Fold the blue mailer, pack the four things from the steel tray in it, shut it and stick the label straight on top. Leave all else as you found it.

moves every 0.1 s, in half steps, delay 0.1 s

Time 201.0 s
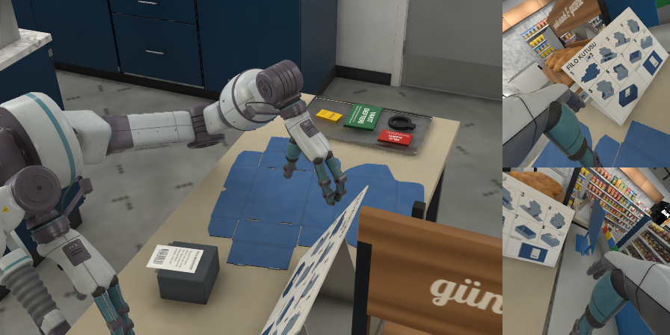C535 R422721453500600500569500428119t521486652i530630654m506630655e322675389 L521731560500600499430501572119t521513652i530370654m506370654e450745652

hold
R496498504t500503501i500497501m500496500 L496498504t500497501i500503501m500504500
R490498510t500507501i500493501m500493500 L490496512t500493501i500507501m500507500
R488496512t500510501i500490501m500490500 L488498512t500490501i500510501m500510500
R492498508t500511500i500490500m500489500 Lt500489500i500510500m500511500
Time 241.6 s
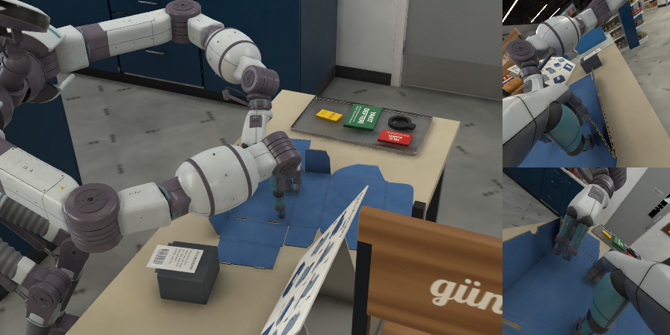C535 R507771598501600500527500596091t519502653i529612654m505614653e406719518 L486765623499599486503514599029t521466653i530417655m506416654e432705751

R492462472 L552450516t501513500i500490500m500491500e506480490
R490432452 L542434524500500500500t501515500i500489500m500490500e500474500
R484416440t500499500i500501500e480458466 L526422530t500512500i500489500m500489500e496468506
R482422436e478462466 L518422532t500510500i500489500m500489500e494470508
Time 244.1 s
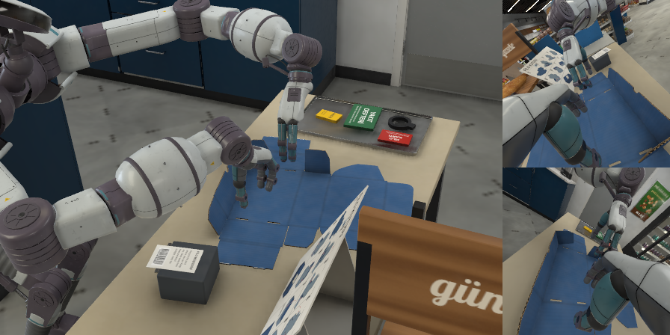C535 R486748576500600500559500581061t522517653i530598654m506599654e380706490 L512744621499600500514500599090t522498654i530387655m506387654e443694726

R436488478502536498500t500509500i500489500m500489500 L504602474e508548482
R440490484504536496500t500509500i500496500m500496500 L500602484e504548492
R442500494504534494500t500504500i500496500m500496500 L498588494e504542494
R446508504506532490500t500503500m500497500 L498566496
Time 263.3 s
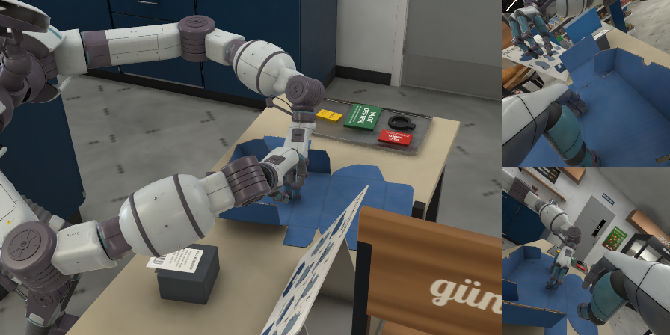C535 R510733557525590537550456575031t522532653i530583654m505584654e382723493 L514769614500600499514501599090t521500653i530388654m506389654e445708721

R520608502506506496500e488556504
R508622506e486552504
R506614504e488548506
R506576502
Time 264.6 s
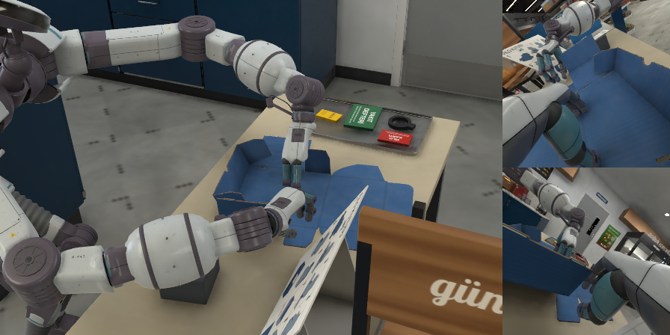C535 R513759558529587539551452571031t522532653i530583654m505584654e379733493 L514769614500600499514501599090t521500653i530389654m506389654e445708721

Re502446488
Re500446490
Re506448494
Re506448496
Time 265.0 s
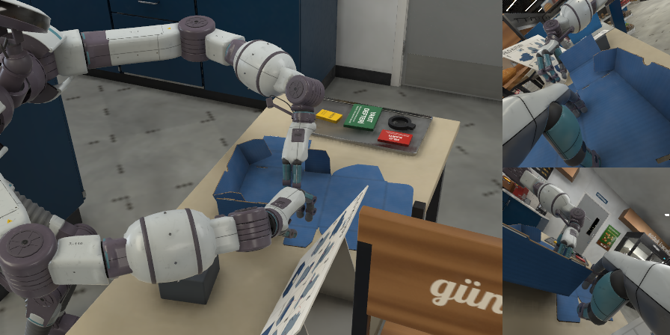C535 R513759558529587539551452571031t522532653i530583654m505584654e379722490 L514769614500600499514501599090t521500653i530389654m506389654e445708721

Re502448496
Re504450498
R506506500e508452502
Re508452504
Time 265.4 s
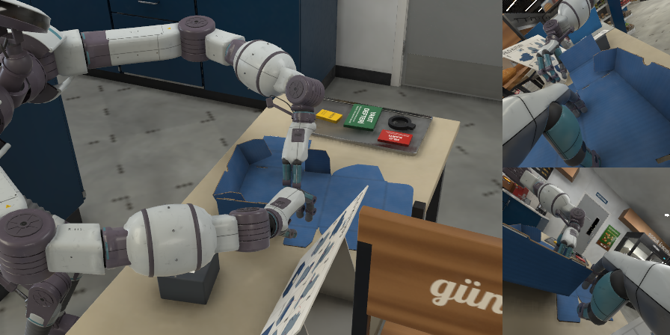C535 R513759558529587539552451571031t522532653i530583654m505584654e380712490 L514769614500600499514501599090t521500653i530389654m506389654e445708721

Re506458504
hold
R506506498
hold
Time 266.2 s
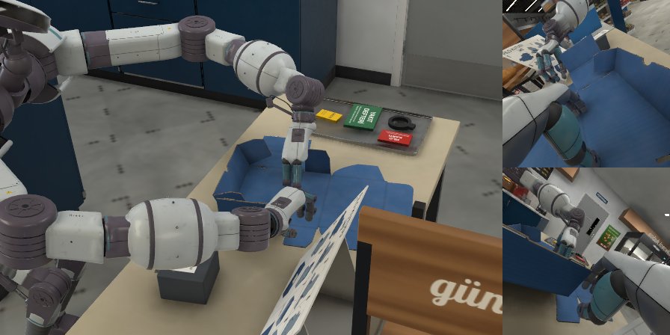C535 R513759558529587539551452571031t522532653i530583654m505584654e381704490 L514769614500600499514501599090t521500653i530389654m506389654e445708721

R506576500500480502500e522582524
R506556500e510560514
R504528500e500530504
R504520502e500514502
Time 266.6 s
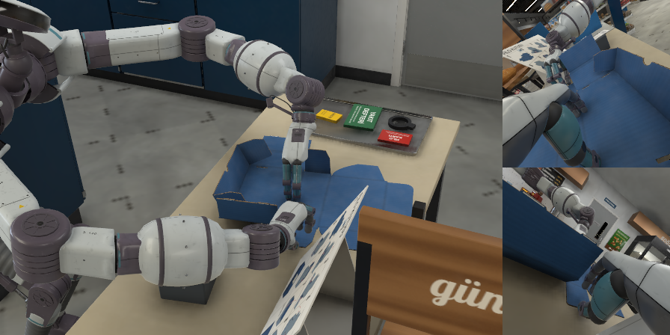C535 R513769558524588542543452576027t522537652i530583654m505584654e384716494 L514769614500600499514501599090t521500653i530389654m506389654e445708721

Rt500495502e502506502
Rt500493502
Rt500492502
R506516506t500491502
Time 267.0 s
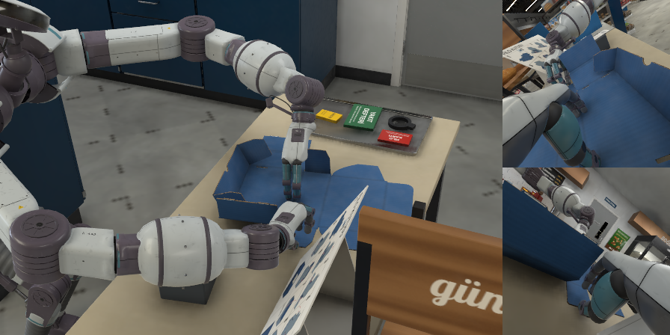C535 R513769558524588542543452576026t521538652i530583654m505584654e384717494 L514769614501600499514501599090t520500653i530389654m505389654e445708721

R508510512t500490502
R510510516t500490502e502514504
R510512520t501491502e504520506
R508514516e500520504
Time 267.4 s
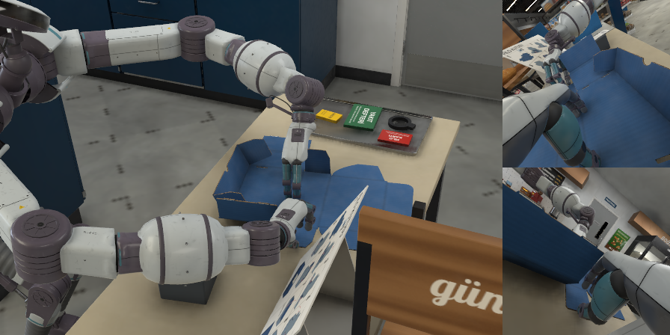C535 R514768559524588541543452576032t520531653i530583654m505584654e385718494 L514769614501600499514501599090t520500653i530388654m505389654e445708721

R508514514t502496501e500520504
R506514510e498520502
R506512508t503501500e498518502
R506506506t504503500e500516502
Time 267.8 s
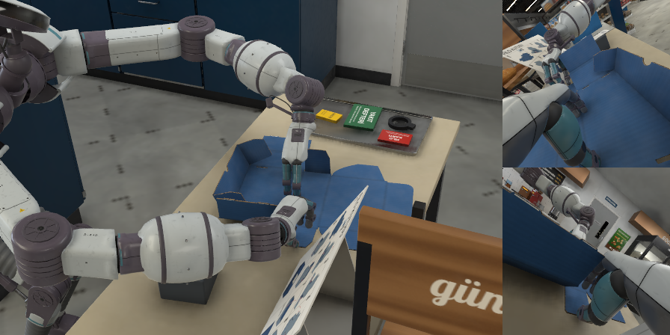C535 R514767561524588541543453577037t519526654i530583654m505584654e385720495 L514769614501600499514501599090t520500653i530389654m505389654e445708721

R506500506t504505500e496512500
R506492508t505506499e498512500
R506484510t505509499e498508500
R506478512t506511498e500506502
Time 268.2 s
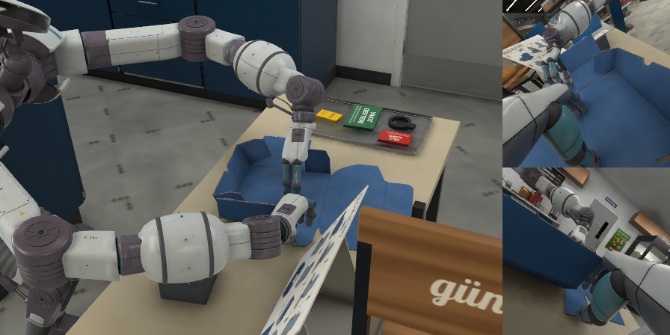C535 R514765561524588541543452577039t519524654i530583654m505584654e385722495 L514769614500600499514501599090t521500653i530389654m506389654e445708721

R508472518t506513498e502506504
R510468526t507515498e506504506
R512468536t507516498e510496508
R514472548t507517497e514490510
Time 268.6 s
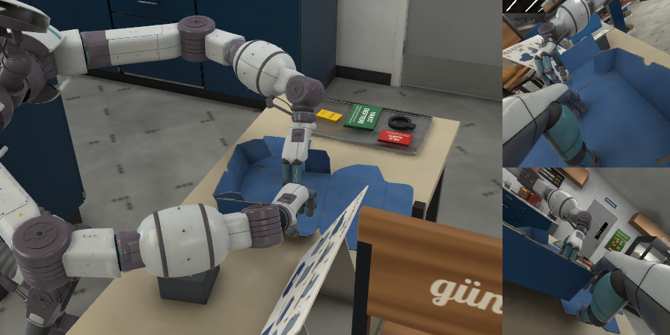C535 R515759563524588541543453577039t519525654i530583654m505584654e385722495 L514769614500600498514501599090t521500653i530389654m506390654e445708721

R514478556t508519497e516490512
R516492562t508519497e518496516
R520504560t506510498e518500518
R518514554t504501500e518506518
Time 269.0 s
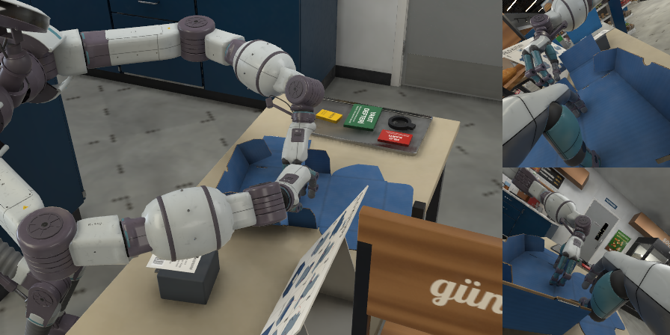C535 R517752573524588541543453577018t525545650i530583654m505584654e388719498 L514769614500600499514501599090t521500653i530388654m506389654e445708721

R514520548t501496501e516510516
R514524544t499493502e514510516
R514526542t498491502e516510518
R516528542t497491502e518510520
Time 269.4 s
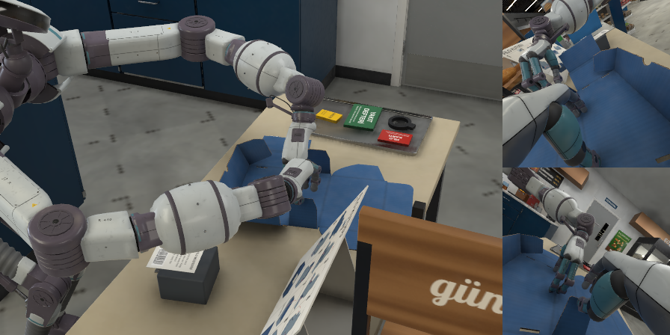C535 R519755582524588542543452576022t526541651i530583654m505584654e392720501 L514769614500600499514501599090t521499653i530388654m506389654e445708721

R516530542t497492502e516512520
R514536538t497494501e514514518
R512540534t497496501e514518518
R510536524e508516512
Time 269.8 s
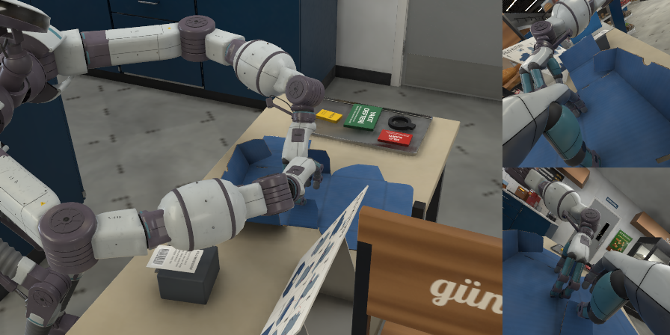C535 R520760591524588542543452576031t523532654i530583654m505584654e395722505 L514769614500600499514501599090t521499653i530388654m506389654e445708721

R508522512t498499500e504510506
Rt499500500e502502502
R506506498t499501500
hold
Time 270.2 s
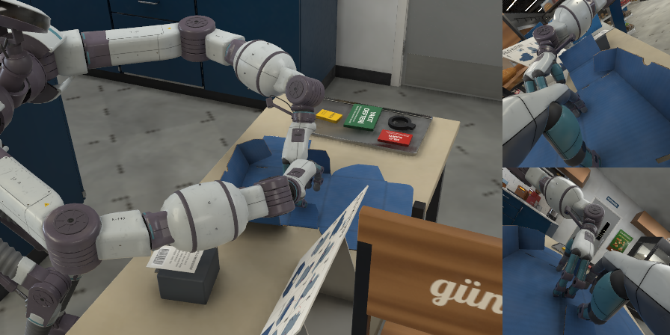C535 R521763593524588542543452576033t521531654i530583654m505584654e396724507 L514769614500600499514501599090t521500653i530388654m506389654e445708721

hold
Rt500501499
R504498492500492500500 L500518502
R502486482500476502500t500501499 L500476502e500476502
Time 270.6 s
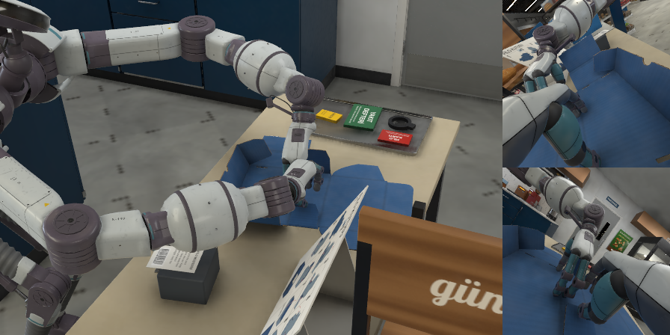C535 R521763593524588542543452576031t521532653i530583654m505584654e396724507 L514769614500600499514501599090t521499653i530388654m506389654e445708721

R498474470496466502500t500501500 L478458502e494464520
R492466464492462504500 L440464506m500499500e486468546
R484462458482470506500 L404494515e476486570
R480472452472482510500t501500500 L396508517500502500500e474490570
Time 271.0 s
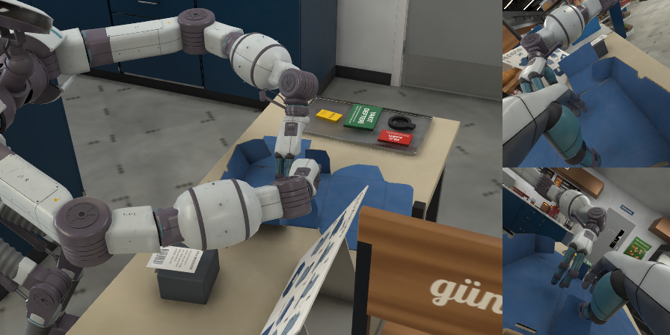C535 R520758586513589543525455586030t521533653i530583654m505584654e401722512 L506764615500600500514500599089t521497653i530387655m505387655e444703725

R482482450464490512500 L418522512
R482492452460494514500 L452534504
R488506466460496516500 L482544500
R494520482462498520500 L498544500
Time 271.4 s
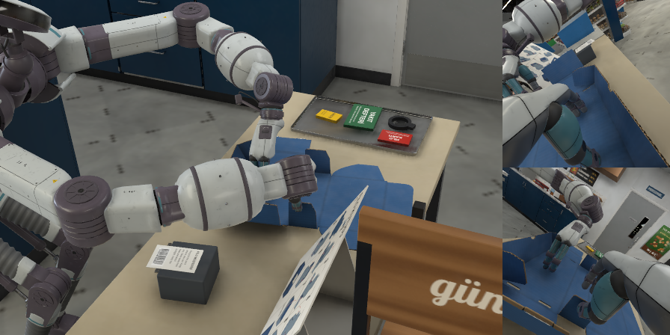C535 R515755576504598521522479595030t522533653i530583654m505584654e403711513 L492769617501600500515500599089t521497653i530387655m505387654e440702736

R498526494472498518500e528466538 L500540504m500499501
R500518500484500512500 L502540504t500501500i500499500
L502540504t501500500
Lt501501500m501498501
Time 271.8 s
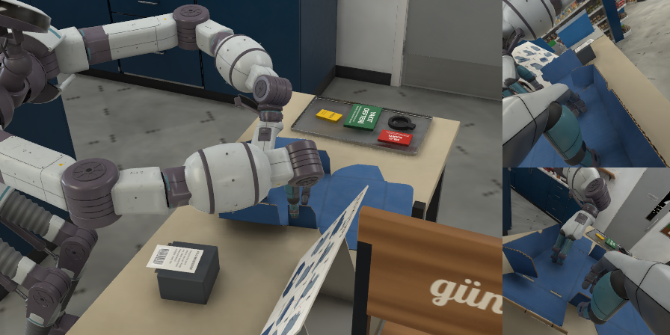C535 R513758574494600505523497597030t522533653i530583654m505584654e408704519 L492769617501600499515501599089t521497653i530387654m505388654e440705736

hold
Rt500501500m500499500 Lm501497501
R508506502500498504500t500504500i500497500m500495500 Li500498500m501497502
R508508504500498508500
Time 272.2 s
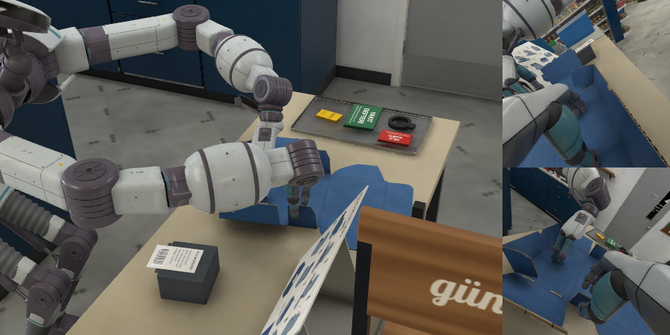C535 R514758574494600505523497597029t522534653i530583654m505583654e408703519 L492769617501600499515501599089t521497653i530388654m506388654e440705737

R510510506500500510500t500504500i500496500m500495500
R508512506498500512500t500503500i500496500m500495500
R508510506498500512500t500503500m500495500 Lm500496502
R508510506498500510500t500503500i500496500m500495500
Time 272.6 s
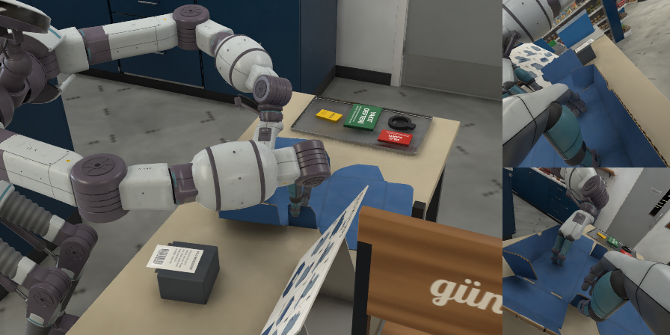C535 R514759575487599504522499598019t522538653i530578654m505576654e411704524 L492769617501600499515501599089t521497653i530387655m506388654e440705737

R508508502500500506500t500503500i500496500m500495500 Lt501500501
Rt499504500i500496500m500495500 Lm500495503
Ri500496500m500495500
Rt500504500i500496500m500495500
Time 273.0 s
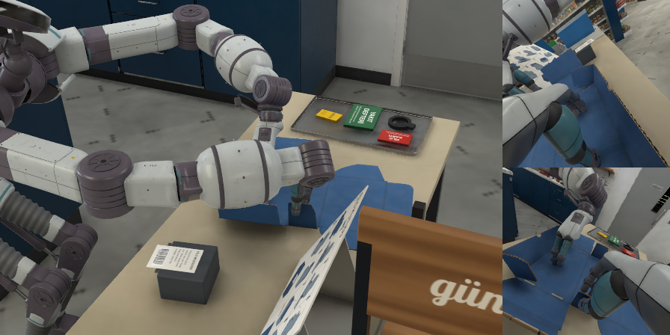C535 R514759576483599504522500598010t522542653i530574654m505570654e413704528 L492769617501600499515501599090t521497654i530386654m506388654e440705737

Rt500504500i500496500m500495500 Lt501500500i500501500m500494502
Rt500504500i500496500 Lm500494502
Rt500499500i500496500m500499500 Lm500493502
Rt500499500i500496500 Lt501501500
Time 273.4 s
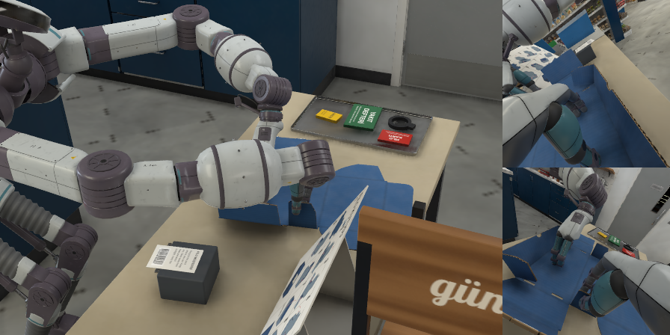C535 R514759576483599504522500598002t521545653i530569654m505566655e413704528 L492769617501600498515501599089t521497654i530387654m506388655e440705737

Rt500502499i499500500m501498499
Rt501517495i499493497m501494498
Rt503530488i499484492m501490495 Lm500492501
Rt505538482i499478488m501486492
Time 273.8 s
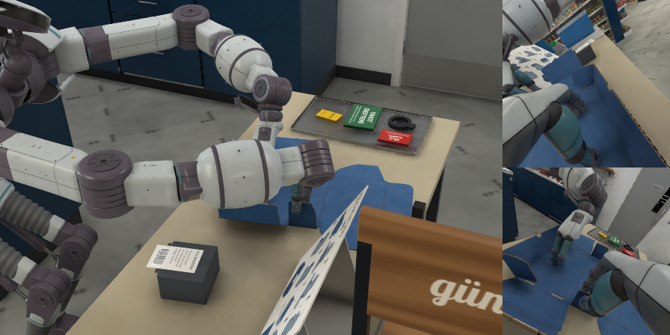C535 R514759576483599504522500598000t521547653i529566654m506565655e413704528 L492769617501600498515501599089t521497654i530387654m506388655e439705737

Rt505536483i499479489
R496502502496500494500 Lt501502499
R480498506492500480500 Lm499492502
R466496506490500472500 Lm499492502
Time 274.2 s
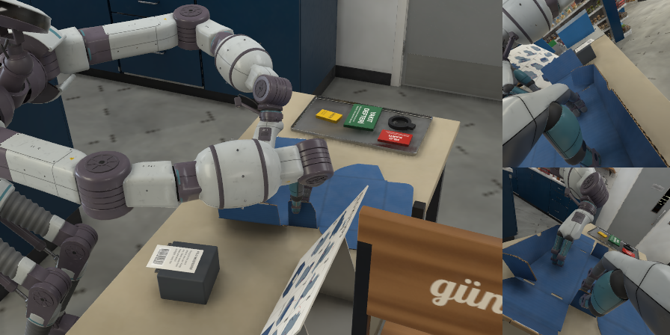C535 R514759576487599502522501598000t522548652i532565653m506565654e412704526 L492769617501600499515501599089t522497653i530387654m506387654e440705737

R464498506492500472500e444478418 Lm499492502
R468500508494500478500
R470502508494498480500 Lm498491502
R470504508494500480500 Lt501502501
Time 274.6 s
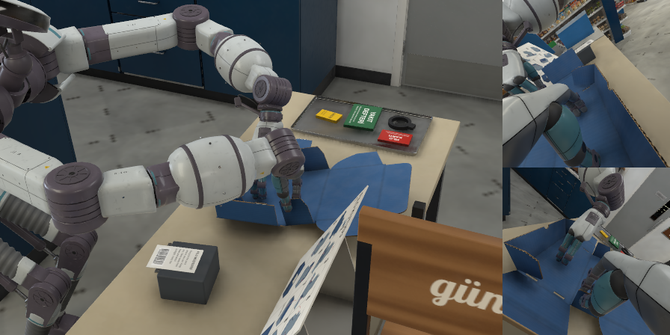C535 R508758577506600496523503597000t522548652i532565653m506564654e402700511 L492769617501600498515501599090t521497652i530387654m507387654e439705737

R470508508494500480500
R468510510494500480500 Lm497491502
R468514510494500480500
R468518510494500480500e460490462 Lm497491502
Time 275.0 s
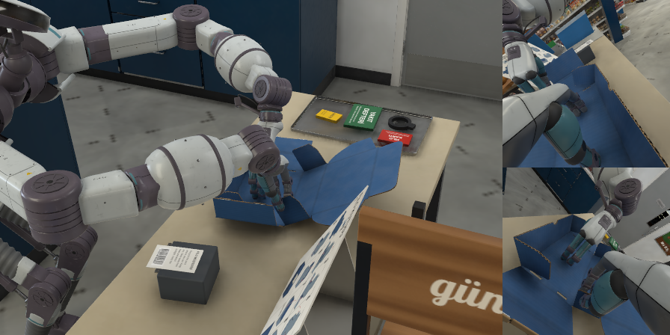C535 R503758578522597490523505597000t521548653i532565653m506564653e393698502 L491769617501600499516501599090t521497653i530387654m507387654e440705737

R470522508494500480500e462486466 Lm497491502
R470526508494500480500e466492470 Lm496492502
R470530508492500480500t507537483i497479490m501488495
R470532508492500480500
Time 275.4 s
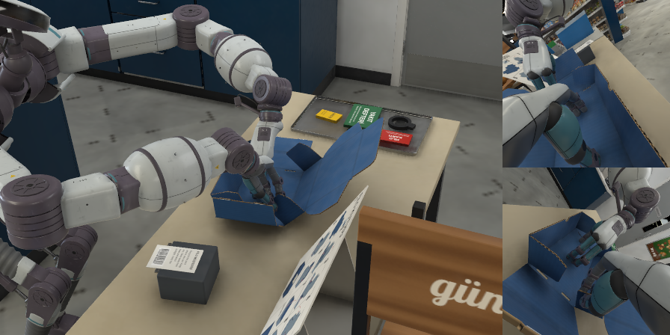C535 R498760579539591485525505597000t521548652i532565653m506564653e386696495 L491769617501600499516501599090t521497654i530387654m506386654e440705737

R476534506494500482500 Lt502503500
R480536504494500482500
R482538504494502482500
R484542504496502486500
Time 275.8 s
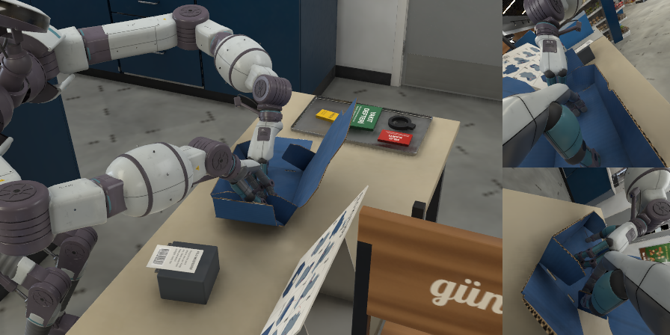C535 R494763581553582480526507596000t519549652i526566654m506565654e380696490 L491769617501600499516501599090t521497654i530387654m506386655e440705737

R490544502
R498542498502500512500e506502504 Lt503503500
R506532496504500528500t510535483i503477488m501487493e520486516
R512520496506500534500e524482520 Lt503503499
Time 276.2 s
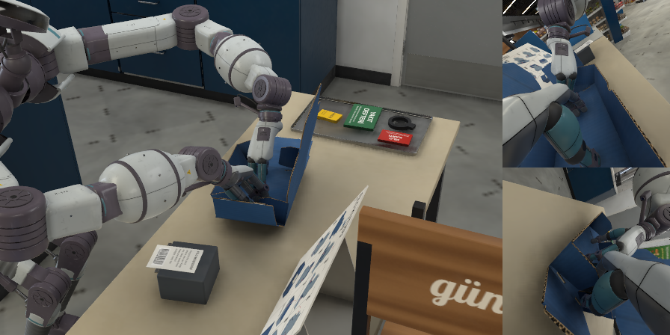C535 R491767581555581479526507596000t520549652i526567654m506564654e378698489 L491769617501600498516501599090t520497654i530387654m505386655e440705737

Lt504504499
hold
Rm502489495 Lm498493502
hold
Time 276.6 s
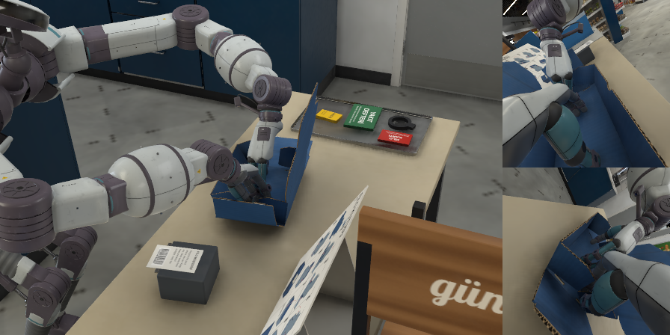C535 R491767582546587481525507596000t521549652i528566654m505564653e381695491 L491769617501600498516502599090t521497653i530387654m505386655e439705737

L506538504
L506508506e502488498
L508466508e498470504
L508426506t500500501m499495501e498454502
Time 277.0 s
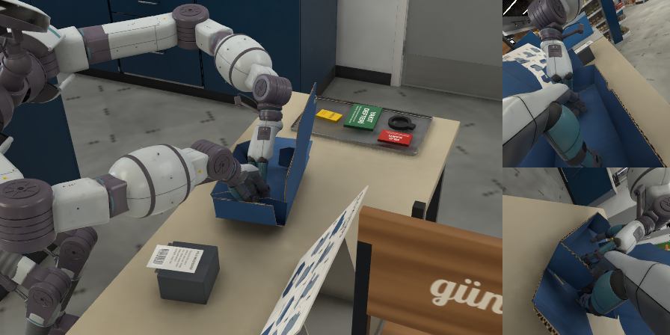C535 R492767582546587481525508596000t522549652i528567654m507564653e382695491 L491769618500600498516501599095t524500653i530387654m504382656e439704737

L508394506t498498501m501503499e494448506
L502410532494500502500m502506498e486472528
L504438562482500504500t498498500m502506498e468500564
L505476592472498506500e453532592
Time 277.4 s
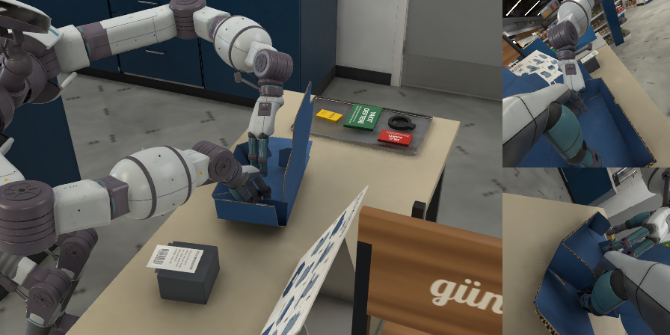C535 R492768581546587481525507596000t522549652i528566654m507564653e382695491 L492750622500600497515503599092t522498653i530387654m505384655e438697740

L505502608466498506500e441556604
L503520614464500508500e435568600
L503524614462500508500e435566590
L503522612462500506500e432560580
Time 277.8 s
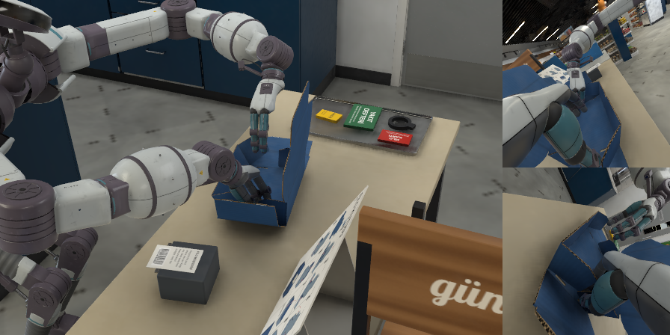C535 R492768581546587481526508596000t522549652i528567654m507564653e382695491 L492750642496596474514527595090t521497653i530387654m506386654e427706759

L501526610464500506500e434558570
L502516578474500504500e454540544
L502512536488500504500e480518518
hold
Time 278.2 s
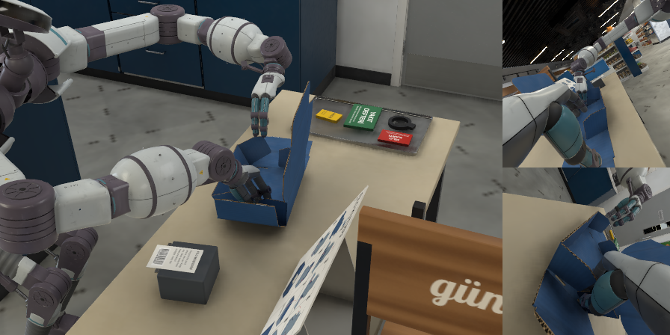C535 R492768581546587481526508596000t522549652i528567654m507564653e382695491 L492752660494588454513547587090t521497653i530387654m506386654e415716773

hold
hold
hold
hold
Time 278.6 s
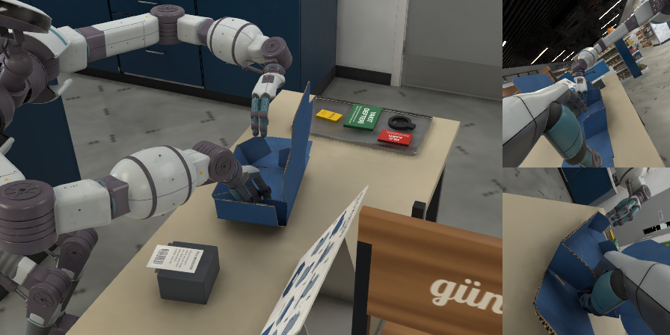C535 R492768581546587481525508596000t522549652i528567654m507564653e382695491 L492753660493588454513547587090t521497653i530387654m506386654e414716773

Rt505535483i501476488 L504504500
hold
hold
hold
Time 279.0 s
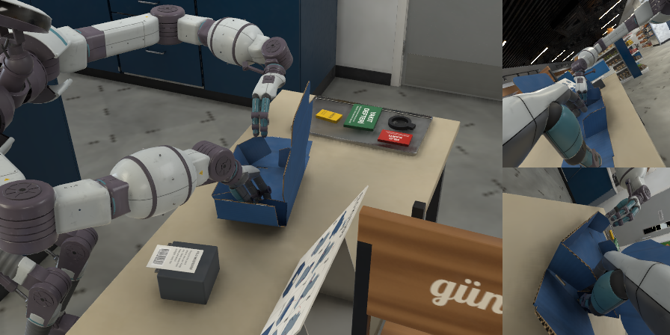C535 R492768581546587481526508596000t522549652i528567654m507564653e382695491 L493753660493588454513547587090t521497653i530387654m506386654e415716773

Lt503499500i500498500
Lt532481501i501483496m500491501
Lt562450488i504464488m500475500
Lt567420466i506449474m500445488
Lt533406446i506460476m500439475
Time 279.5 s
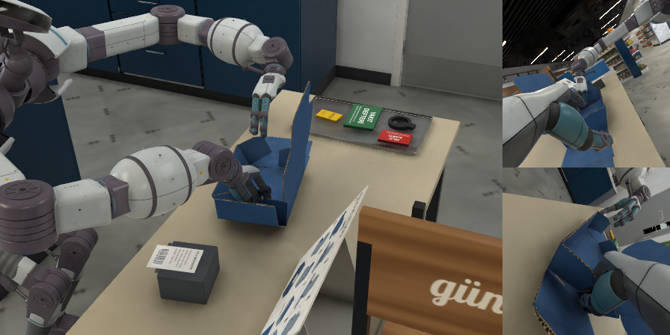C535 R492768581546587481526508596000t522549652i528567654m507564653e382695491 L493753660493588454513547587082t570467650i532360647m506368655e415716773

Lt493421449i504477482m500455474
Ri501475488m499489496 Lt479453469i502489490
Lt482480488i501492492m501492492
Lt490494498
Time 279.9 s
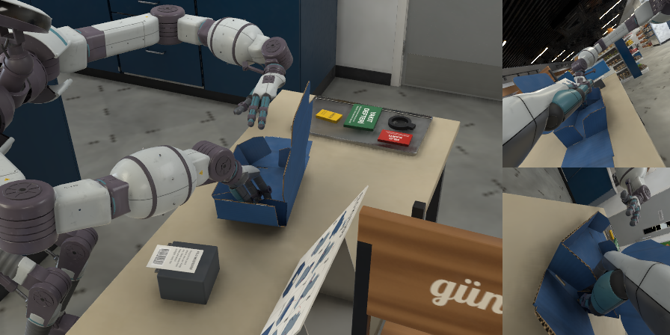C535 R492768581546587481526508596000t522549652i528567654m506564653e382695491 L493753660493588454513547588036t580376593i537326624m506313629e415716773

Rm501491496 L502514498t494497499
L500542494500502500500
L498570494500504500500
L500584496e502528492
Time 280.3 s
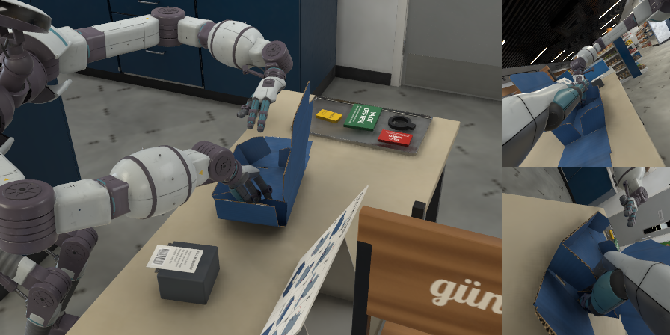C535 R492768581545587481526508596000t522549652i528567654m506564654e382695491 L492758659492588454513547587035t573372592i538323620m507310626e415718773

L502574500e502522494
L502550500e500518496
L502532500e502512496
L506522498
